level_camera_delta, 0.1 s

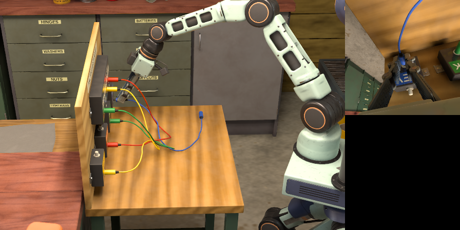R -178 955 1709, -50 87 -2, 4 0 -100, 13. Base. Camera 1043, 0 52 86, 100 0 0

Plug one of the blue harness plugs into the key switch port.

R493500499500500500487 B500500500
